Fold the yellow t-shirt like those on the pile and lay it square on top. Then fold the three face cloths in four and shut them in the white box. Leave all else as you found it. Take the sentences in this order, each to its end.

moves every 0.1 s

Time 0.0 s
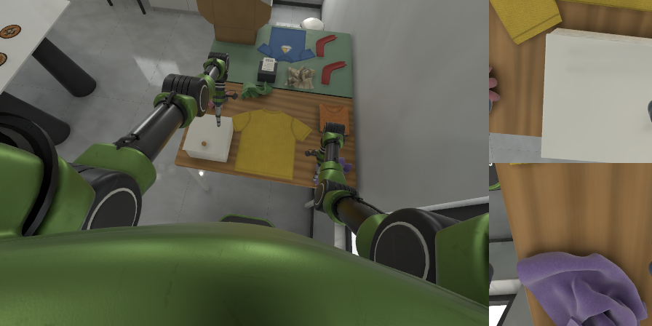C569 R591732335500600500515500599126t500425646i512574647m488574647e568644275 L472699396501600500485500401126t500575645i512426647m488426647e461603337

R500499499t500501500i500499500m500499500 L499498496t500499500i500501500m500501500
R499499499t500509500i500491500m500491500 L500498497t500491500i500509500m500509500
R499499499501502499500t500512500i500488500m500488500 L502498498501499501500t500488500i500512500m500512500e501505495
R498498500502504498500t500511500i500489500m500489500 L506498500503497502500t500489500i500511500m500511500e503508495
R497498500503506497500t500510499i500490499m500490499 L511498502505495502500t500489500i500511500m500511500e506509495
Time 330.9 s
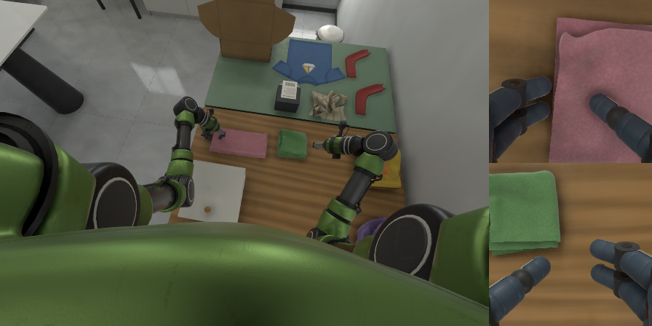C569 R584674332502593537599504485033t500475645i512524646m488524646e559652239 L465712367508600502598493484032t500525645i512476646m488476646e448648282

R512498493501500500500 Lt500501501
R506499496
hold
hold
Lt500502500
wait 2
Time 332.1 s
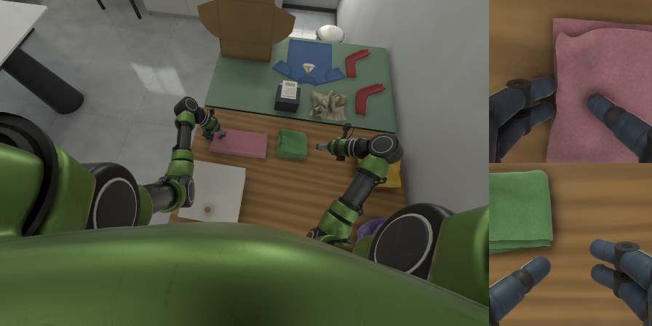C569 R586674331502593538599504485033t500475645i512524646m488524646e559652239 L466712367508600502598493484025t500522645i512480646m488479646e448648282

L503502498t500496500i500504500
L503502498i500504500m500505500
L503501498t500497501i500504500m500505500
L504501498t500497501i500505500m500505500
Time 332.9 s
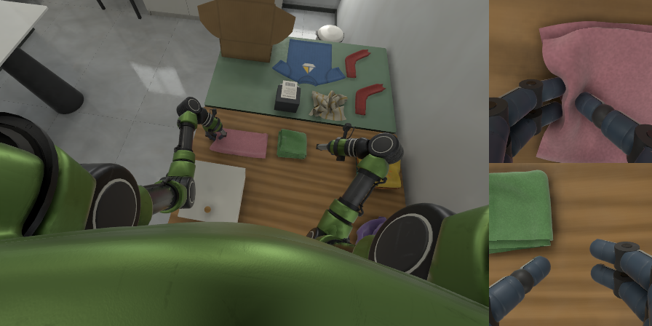C569 R586674331502593538599504485033t500475645i512524646m488524646e559652239 L469712366508600502598493484007t500512645i512488647m488487648e449649282

Lt500496500i500505500m500507499
Lt500501500i500506500m500508499
Lt500501500i500506500m500508499
Li500507499m500509499
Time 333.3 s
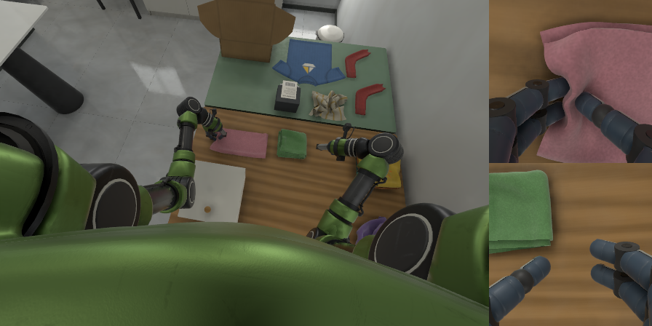C569 R586674331502593538599504485033t500475645i512524646m488524646e559652239 L469712366508600503598493484004t500513646i512492648m488491649e449649282

Li500508499m500504498
Lt500494498i500507497m500508496
Lt500482491i500515492m500518491
Lt500472484i500523486m500526486
Lt500469481i500525485m500528485
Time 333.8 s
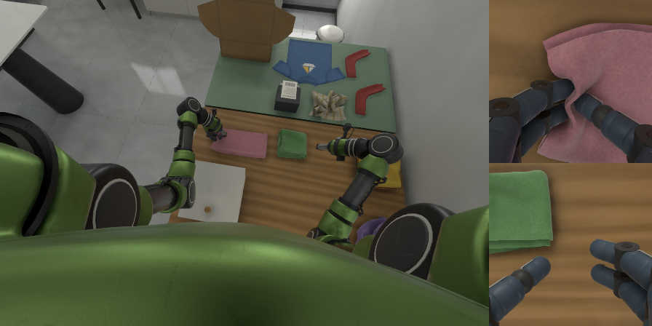C569 R586674331502593538599504485033t500475645i512524646m488524646e559652239 L469712366508600502598493484000t500511644i512496646m488495647e449649282

Lm500526485
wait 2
L500499499
L501497498501500500500
L503491498502500500500
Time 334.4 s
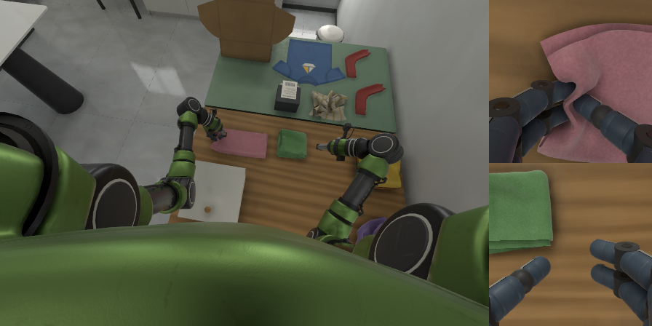C569 R586674331502593538599504485033t500475645i512524646m488524646e559652239 L469711366508600503598493484000t500511644i512496646m488495647e449649281

L505485498503500500500
L509478497504500500500
L512475496505499500500
L515473496506499501500
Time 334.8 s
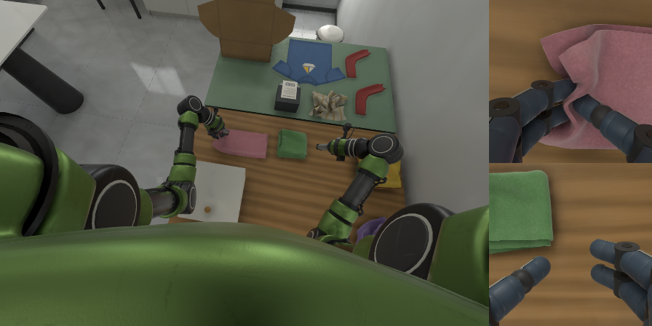C569 R586674330502593538599504485033t500475645i512524646m488524646e559652239 L472704365507599508599494484000t500510644i512496646m488495647e450650277

L517473496507499502500
L520474495507500503500
L522476495508500504500
L523479495507500505500
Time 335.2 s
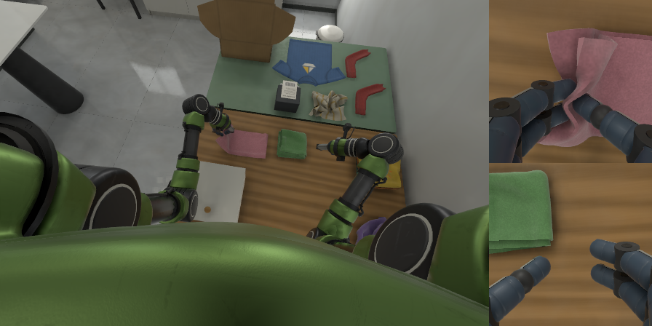C569 R586674331502593538599504485033t500475645i512524646m488524646e559652239 L479695364503599517599500484000t500510644i512496646m488495647e451651272

L524482495507499505500
L524485495506499506500
L523487495506499508500
L523489496505499509500
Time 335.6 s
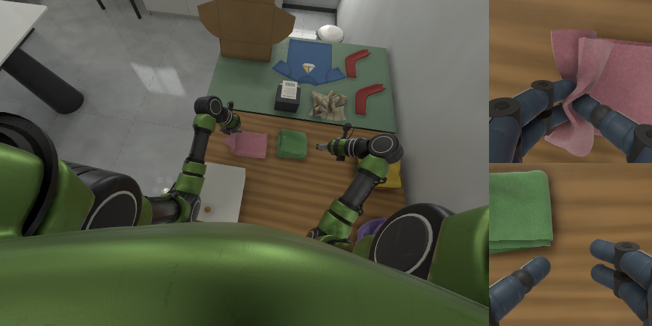C569 R586674331502593538599504485033t500475645i512524646m488524646e559652239 L487690363494597524599509486000t500510644i512496646m488495647e453651270

L523491496505499509500
L520493496504499508500
L516495496504499507500
L511497497503499505500t500472483
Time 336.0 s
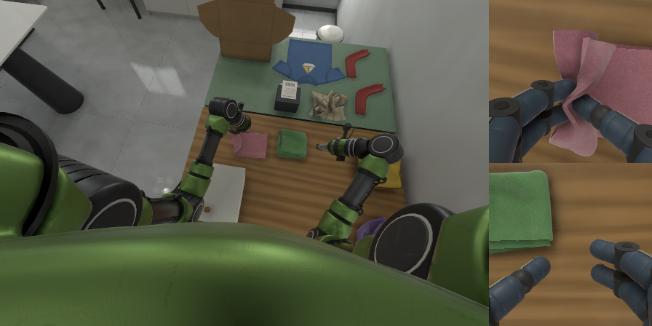C569 R586674331502593538599504485033t500475645i512524646m488524646e558652239 L494688362484595528597520487000t500510644i512496646m488495647e455651270

L507499498502500503500
hold
R499499499
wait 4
L499500499
hold
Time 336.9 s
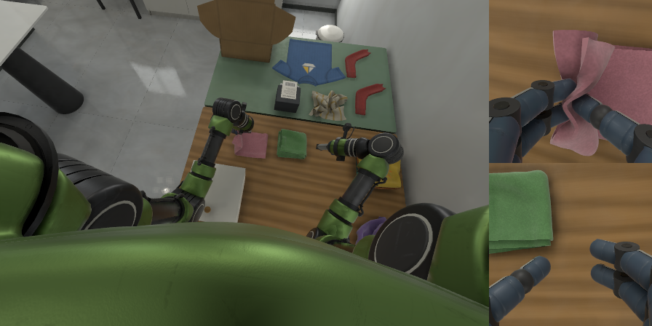C569 R586674331502593538599504485033t500475645i512524646m488524646e558652239 L495688362483594529597522487000t500510644i512496646m488495647e455651270

hold
L501500499500499501500
L503500498500499502500
L508500498501499504500
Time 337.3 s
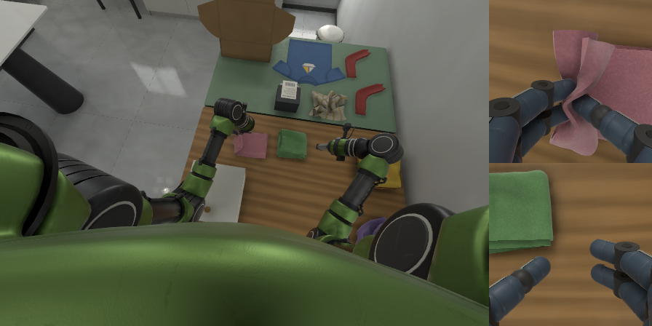C569 R586673331502593538599504485033t500475645i512524646m488524646e559652239 L496688361481594529597523488000t500510644i512496646m488495647e456651270

L513501497501500505500
L519503496501499508500
L523505496501499509500
L526507496502498510500
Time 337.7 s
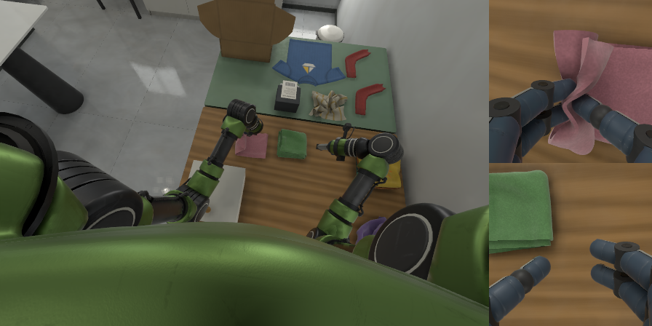C569 R586673331502593538599504485033t500475645i512524646m488524646e559652239 L503690361472591530594533489000t500510644i512496646m488495647e458650272

L526509496502498510500
L525512495501499511500
L523515495501499511500
L522517496501499510500
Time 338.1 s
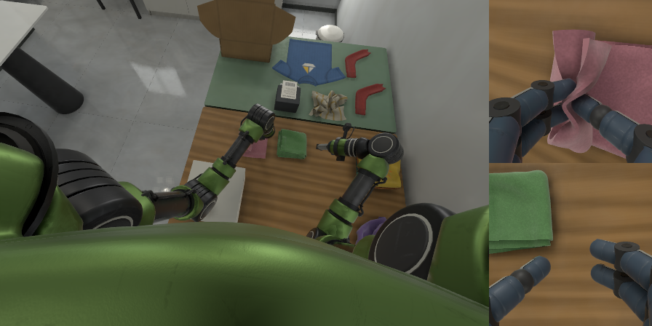C569 R586674331502593538599504485033t500475645i512524646m488524646e558652239 L511694359459586531589545492000t500510643i512496646m488495647e464649275

L521519496501498510500
L520521496501499510500
L519523496502499509500
L516522496502499508500
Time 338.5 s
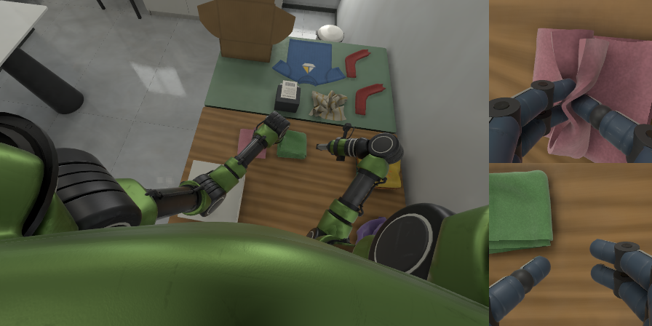C569 R586674331502593538599504485033t500475645i512524646m488524646e558652239 L518702358448580531583556494000t500509643i512496646m488495647e471647279

L513519497501499506500
L508514498501500504500
L504509499501500502500
hold
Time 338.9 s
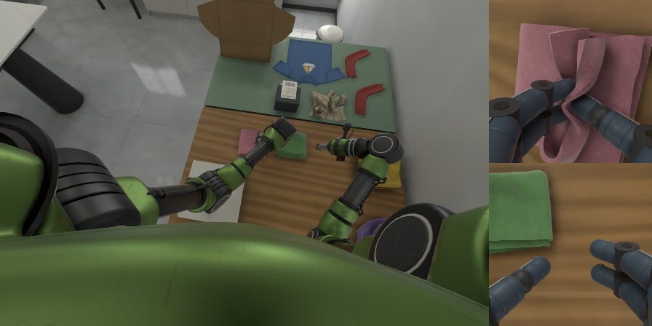C569 R586674330502593538599504485033t500475645i512524646m488524646e558652239 L521707358444577531580560495000t500509643i512496646m488495647e476645281

L500501499500500500500
hold
hold
L501500500499500496500t500473484
L503500500498501492500t500482490i500514491m500516490
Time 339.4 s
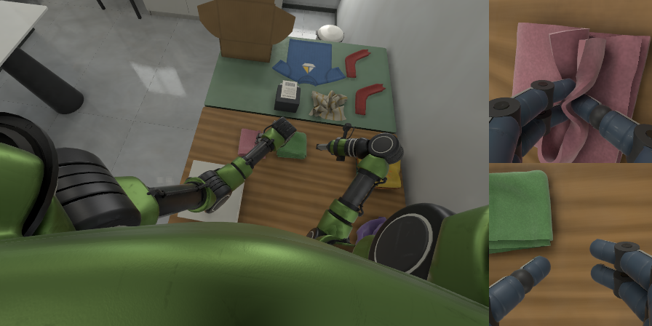C569 R586674331502593538599504485033t500475645i512524646m488524646e558652239 L521707358446578531581558495000t500509643i512496646m488495647e476645281

L505500500496501489500t500500498i500495498m500497497
L506500499496501488500t500513502i500483500m500484499
L506500498496501487500t500516503i500481501m500483500
L507500498497501487500t500517503i500481501m500483500
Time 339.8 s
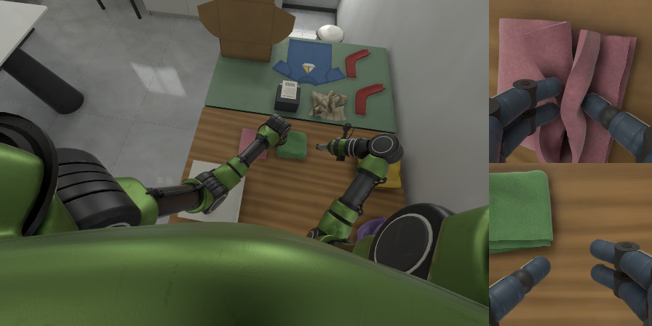C569 R586674331502593538599504485033t500475645i512524646m488524646e558652239 L524708357458587528589546491023t500521645i512481646m488481646e473646281

L507500498497501488500t500507501i500492501m500492501
L508499498496501488500t500501500i500498500m500498500
L509499498496501488500i500501500
L509499498496501488500t500492498i500505499m500506499
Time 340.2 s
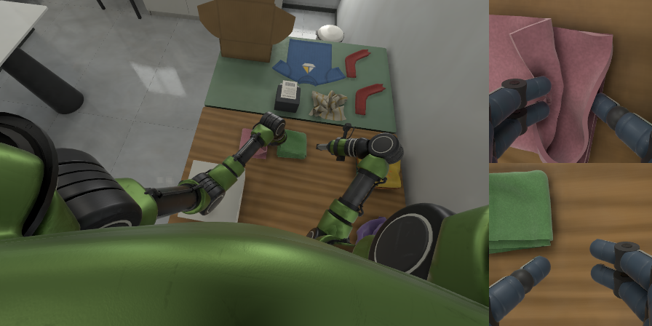C569 R586674331502593538599504485033t500475645i512524646m488524646e558652239 L528708357472593524594532488031t500524645i512476646m488476646e471646280

L509499498497501488500t500487495i500510497m500510497
L509499498497501488500t500487495i500510497m500511497
L509498498497501488500t500493499i500506499m500506499
L508498498496501489500t500500502i500501501m500501501
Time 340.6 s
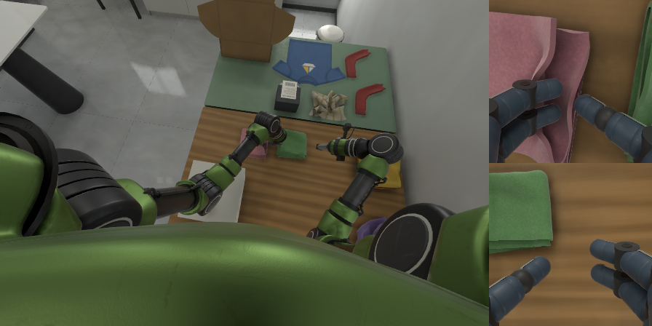C569 R586674331502593538599504485033t500475645i512524646m488524646e558652239 L531708356485597520597518486009t500512642i512485644m488485644e469647280

L508498497497501492500t500503503
L508499498t500512503i500492502m500492502
L508500498
L508499498
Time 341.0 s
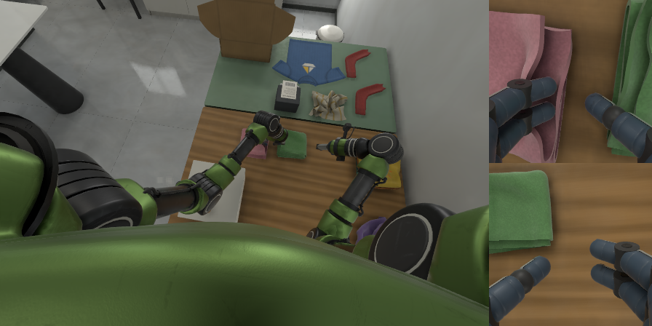C569 R586674331502593538599504485033t500475645i512524646m488524646e558652239 L535708356491598518598512485026t500522645i512479646m488479646e469647280

L507497498
L506494498
L506489497
L506484496
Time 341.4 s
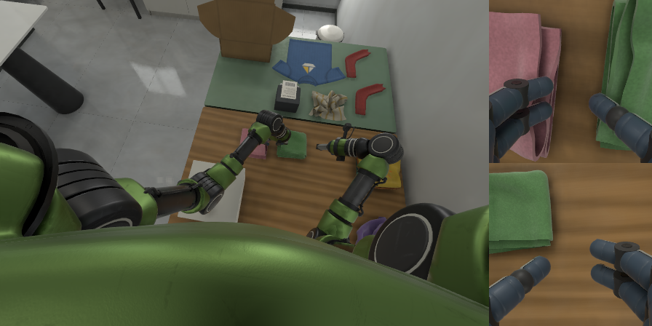C569 R586674330502593538599504485033t500475645i512524646m488524646e558652239 L537705355491598518598512485029t500524645i512477646m488478646e470646280

L504477495502500499500
L501472494504500498500
L495469492506500497500
L491469491507500497500
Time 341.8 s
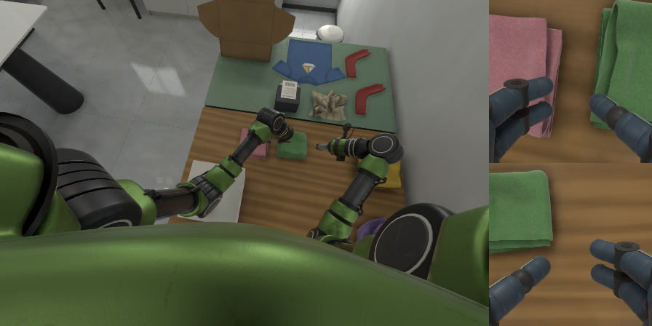C569 R586674330502593538599504485033t500475645i512524646m488524646e558652239 L537695353493597523598510486029t500524645i512477646m488478646e468647278

L487473491507501497500
L486478493506501497500
L488485495504500498500
L491490496503500499500
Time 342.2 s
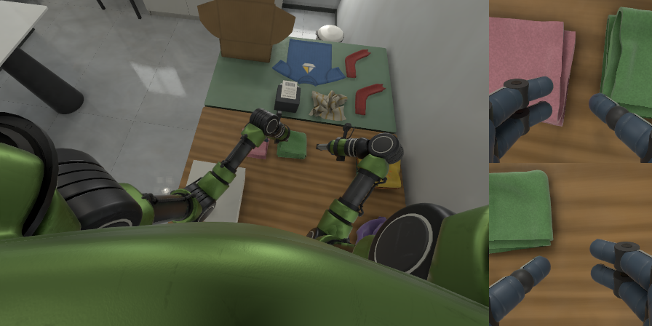C569 R586673331502593538599504485033t500475645i512524646m488524646e558652239 L533688351496595530599508486029t500524645i512477646m488478646e464650272

hold
L497498498
hold
hold
B498499500
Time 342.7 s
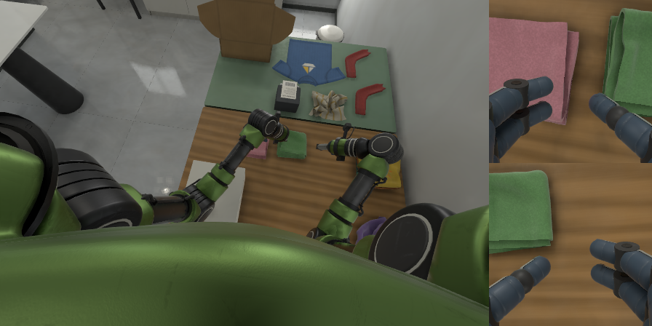C569 R586674331502593538599504485033t500475645i512524646m488524646e558652239 L533688351496595531599508486029t500524645i512477646m488478646e462650271

B493495500
B485490500
B477484500
B470479500
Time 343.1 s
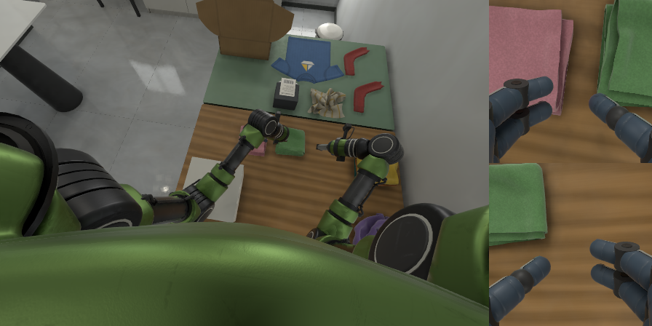C569 R587674328503593537599503484033t500475645i512524646m488524646e558653236 L534689349497595531598508484029t500524645i512477646m488478646e463651270

B463474501
B457470501
B452466501
L500499500 B448463500
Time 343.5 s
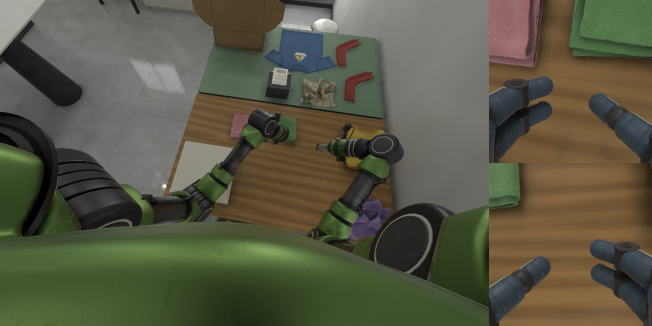C569 R586673324502593538599504485033t500475645i512524646m488524646e558652232 L533687345497595531599508485029t500524645i512477646m488478646e462650265

B445462500
B443461501
B442460501
B442460501
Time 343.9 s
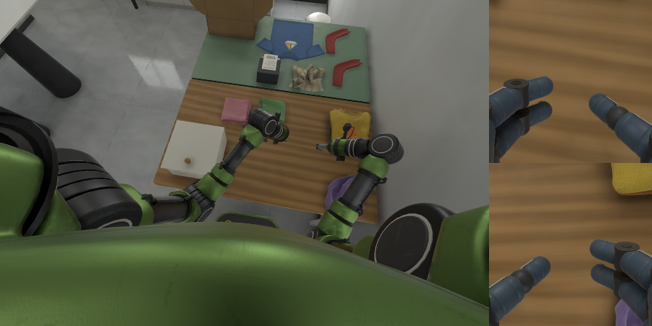C569 R587676327502593538599504485033t500475645i512524646m488524646e559655236 L533690348497595531599508485029t500524645i512477646m488478646e463652268

B444461500
B447463500
B451465501
B455469501
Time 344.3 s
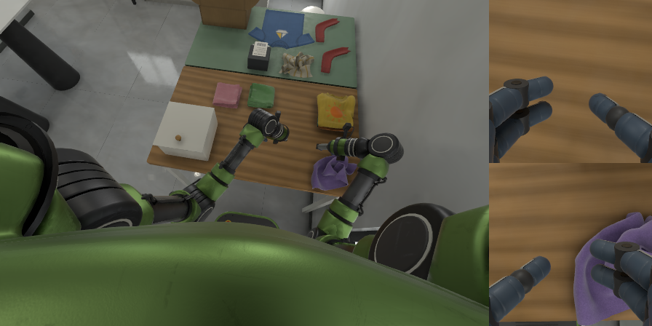C569 R587673329502593538599504485033t500475645i512524646m488524646e559651238 L534686350496595531599508486029t500524645i512477646m488478646e463649270

B461473501
B467477500
B474482500
B482488500
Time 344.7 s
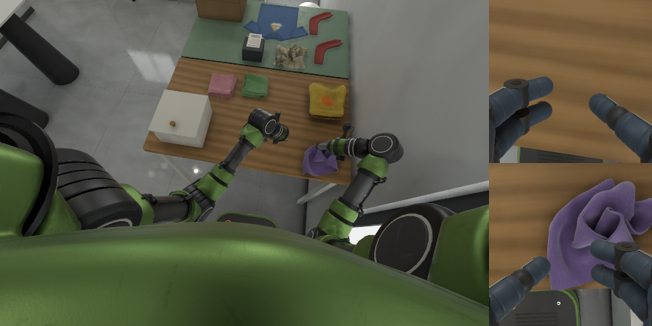C569 R583675331502593538599504486033t500475645i512524646m488524646e556654240 L530689351496595531599508486029t500524645i512477646m488478646e460651272

B491493500
hold
hold
hold
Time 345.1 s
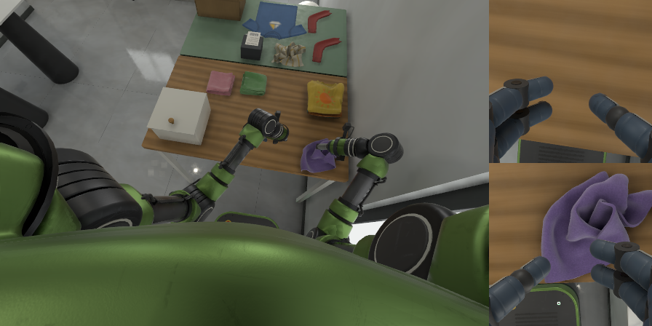C568 R581673334502593538599504485033t500475645i512524646m488524646e554652243 L528687355496595531599508486029t500524645i512477646m488478646e458650275

hold
hold
R500499497501499499500t500502500i500498500m500498500 L500499496501501500500
R500501498501498498500t500505499i500496499m500496499 L501499496t500497499i500502499m500502499
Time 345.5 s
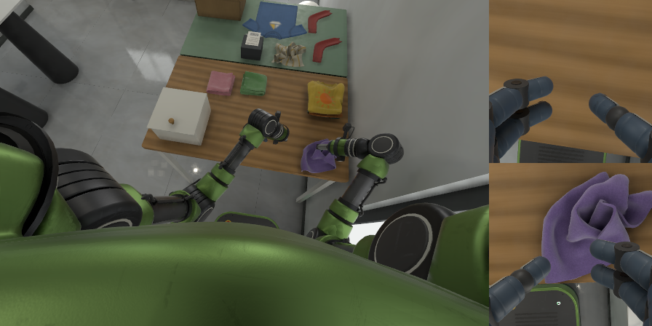C568 R582673333502593538599504486032t500475645i512524646m488524646e554652242 L528687354497595531599508485029t500524645i512477646m488478646e458650274

R500502498502495497500t500502500i500498500m500498500 L502500494503503499500t500501500i500499500m500499500
R500503497503493495500t500507498i500495499m500495499 L503500491504505499500t500496499i500503499m500503499
R500505494505490493500t500499501i500501501m500501501 L505500486506507498500t500492498i500506499m500506499
R501506492506487491500i500501501 L507500483507509498500t500487496i500510498m500510498
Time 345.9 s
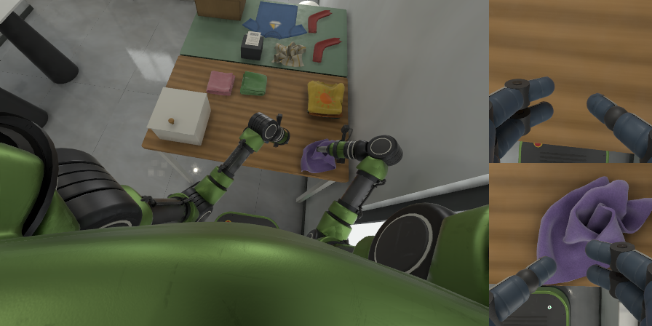C568 R582674333504591541600499493023t500480644i512520646m488520646e553652240 L530687351499594535598508481024t500521644i512480646m488480646e456650271

R502507492507486490500m500502501 L508501481508510498500t500502501i500498501m500498501
R503508493507485489500 L509502481509510498500
R503508494507485489500 L509502482509510497500
R502509493506485489500 L510502482509510497500
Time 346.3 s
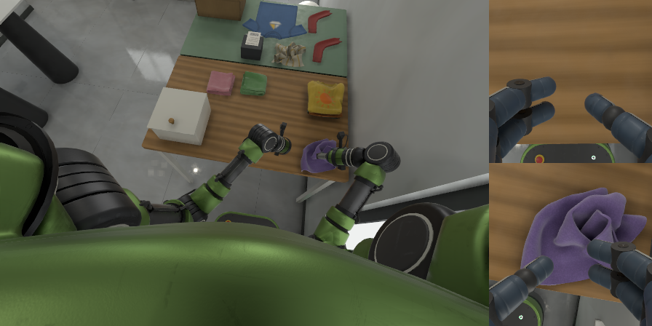C568 R583677331507586550598486511028t500477646i512522647m488522647e550652237 L533688345506589545595508470025t500521645i512479646m488479646e452651266

R503509494506486490500 L510502482508510497500
R503509494506486490500 L511502481508510498500
R504509494507486490500 L511503481508510498500
R504509495507486489500 L512503482509510498500
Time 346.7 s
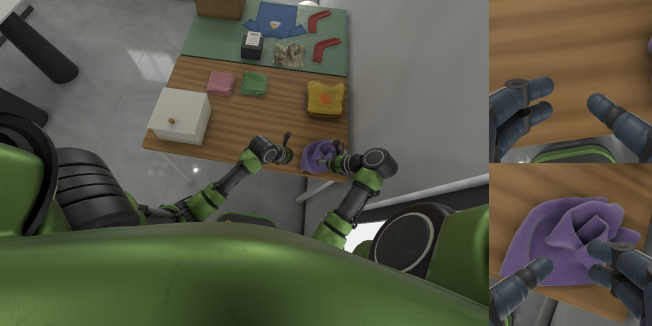C568 R585681329508581558593473526028t500477646i512522647m488522647e548651233 L537689339515584552591509459027t500522645i512478646m488478647e448652262

R504509495505486488500 L512504482508511497500
R504510496504487486500 L512504482508511497500
R505509496503488485500 L513505482507511496500
R505510496503488485500 L514506482507511496500
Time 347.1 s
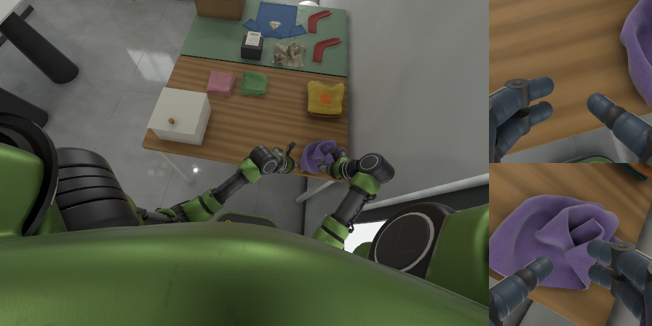C568 R587684328510576564582457538028t500477646i512522647m488522647e546651231 L542690333524578558585511449027t500522645i512478646m488478647e444652259

R505510496503488486500 L515507482507511496500
R505511496503488486500 L515508482508511497500
R506511496503488486500 L515509482507511497500
R506511496503488485500 L516510482507511497500
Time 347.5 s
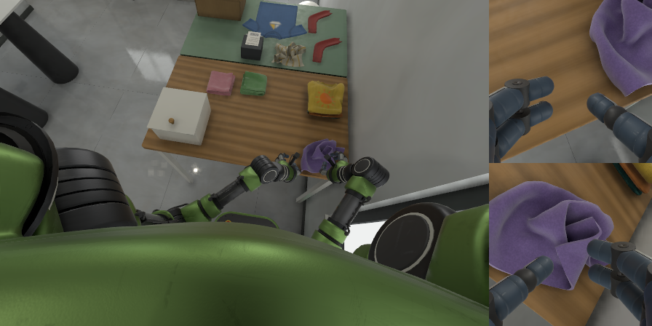C568 R589688327513572569566442548028t500477646i512522647m488522647e544650228 L548693327535571560578513439027t500522645i512478646m488478647e442652257

R507511496503488485500 L517511483507511496500
R507511497503488485500 L517511483507510496500
R506510497503490487500 L515509485506509497500
R505509498503492490500 L512508487505508497500
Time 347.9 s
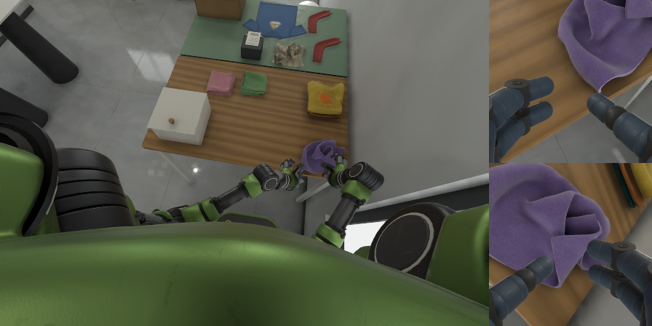C568 R591692326515567573548430554028t500477646i512522647m488522647e542650225 L554697322545565561571515431027t500522645i512478646m488478647e441652257

R504506498502494493500 L509505491504506498500
R503503499501496495500 L506504494
R501501499 L503501497501502499500
hold
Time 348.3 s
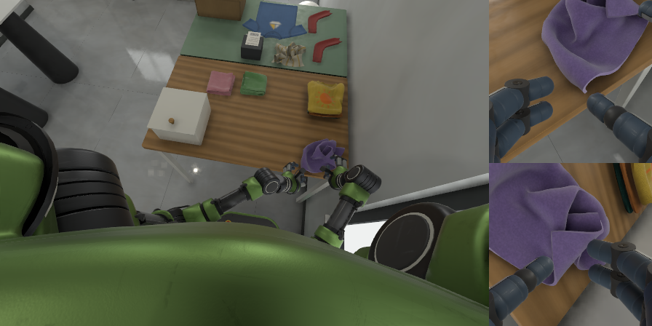C568 R593694326515564575539426555028t500477646i512522647m488522647e541649224 L557698320550562561568517428027t500522645i512478646m488478647e442652257

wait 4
R499499500
hold
hold
hold
R499500499t500496500i500503500m500504500
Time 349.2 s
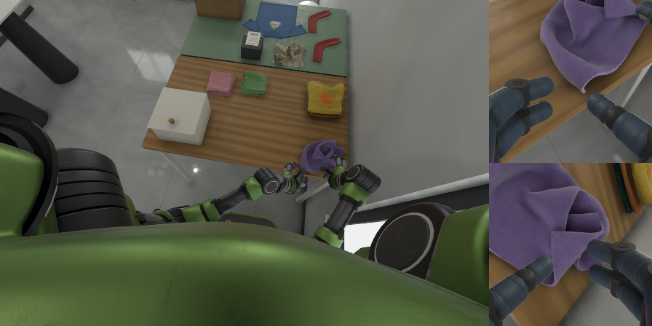C568 R593694326515564575539426555028t500477646i512522647m488522647e541649224 L557698319550562561567516428027t500522645i512478646m488478647e442652257

R500502500500501500500t500489500i500511500m500511500
R501504500499502500500
R502507502498503501500
R503509503497504501500
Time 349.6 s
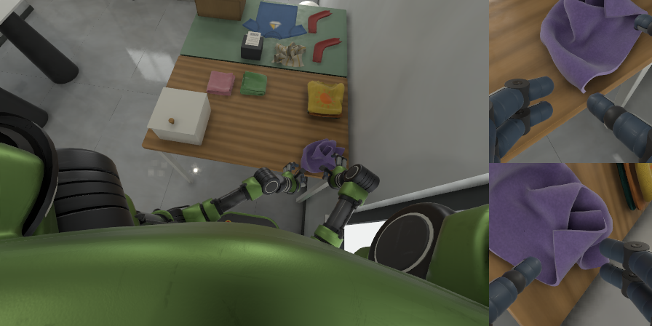C568 R593696327517565574541427555049t500467646i512532647m488532647e542649224 L557698319550562561567516428027t500522645i512478646m488478647e442652257

R504511505496505501500
R505512507495505501500
R505513508495505501500
R506513510497504501500
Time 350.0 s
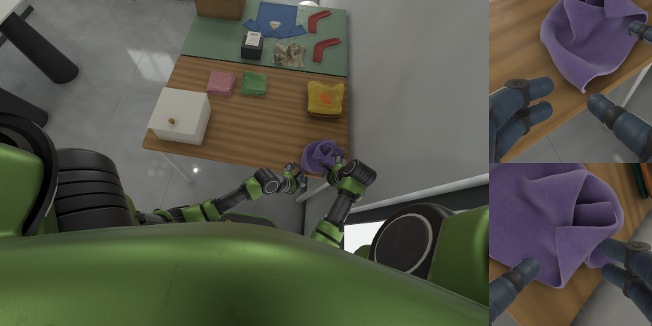C568 R595700329520570569546431556050t500466646i512533647m488533647e545650228 L557698319550562561567516428027t500522645i512478646m488478647e442652257

R507513511498503500500
R508512512
R507510513
R506506513
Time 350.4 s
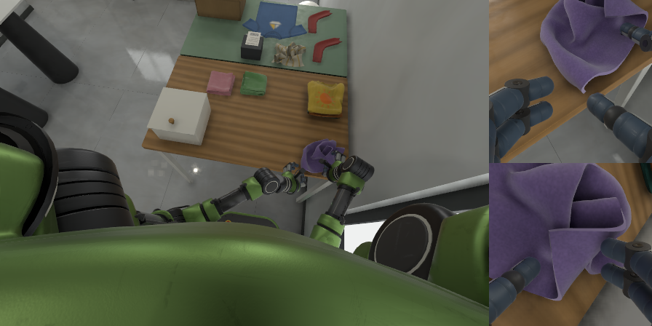C568 R598705334521570568546432556050t500466646i512533647m488533647e548651232 L557698319550562561567516428027t500522645i512478646m488478647e441652257

R505503512
R503501509
R502500506
hold
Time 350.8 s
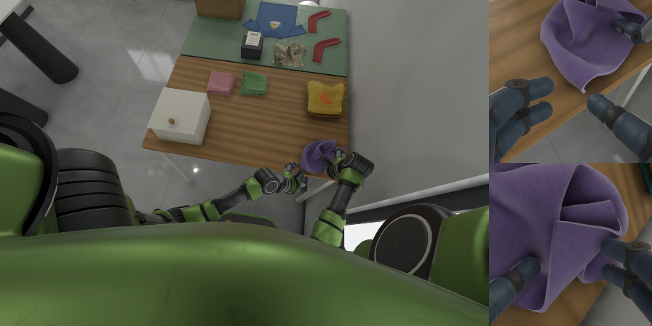C568 R599706337521571568547432556050t500466646i512533647m488533647e550652236 L557698319550562561567516428027t500522645i512478646m488478647e441652257

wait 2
R499498499
R499498499501500500500
R498497499502500500500
R498496500504500499500
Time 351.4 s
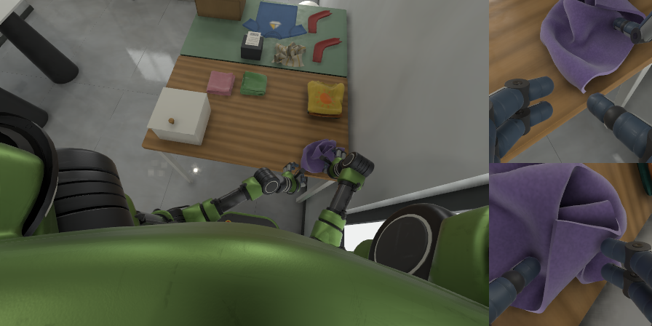C568 R599705337521570568547431556050t500466646i512533647m488533647e550652236 L557698319550562561567516428027t500522645i512478646m488478647e441652257

R498495500505500498500
R498495500506500498500
R498495502507500498500
R499495504507500498500
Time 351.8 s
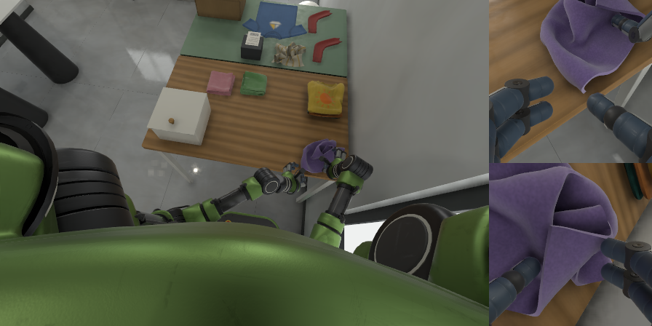C568 R599704338523565573545427551050t500466646i512533647m488533647e548651233 L557698319550562561567516428027t500522645i512478646m488478647e442652257

R500496507506500498500
R501497509505500498500
R501498508504500499500
R501498506
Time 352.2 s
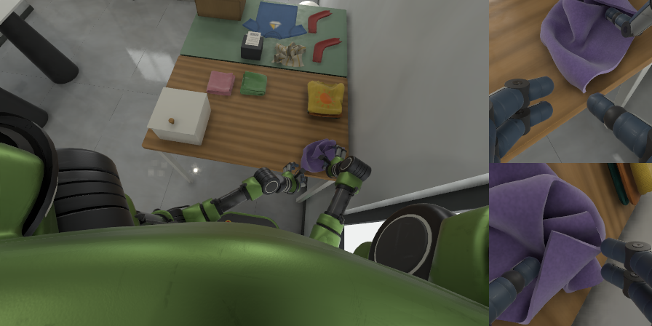C568 R599702341524559577543423546050t500466646i512533647m488533647e548651233 L557698319550562561567516428027t500522645i512478646m488478647e442652257

hold
R500499501
hold
hold
R499498499t500502500i500498500m500498500
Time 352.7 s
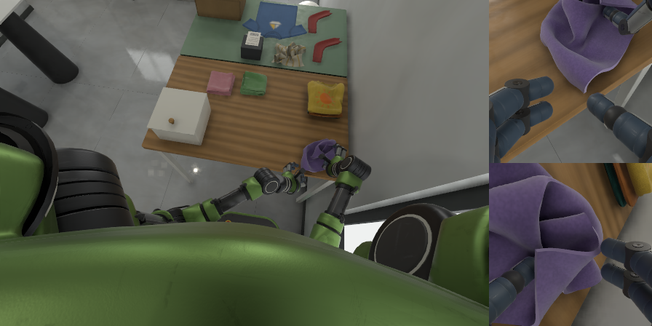C568 R599702342524559577544422546050t500466646i512533647m488533647e549651233 L557698319550562561567516428027t500522645i512478646m488478647e441652257

R499497499t500505500i500494500m500494500
R498497498
R498497498t500506500i500494500m500494500
R497498497t500506500i500494500m500494500
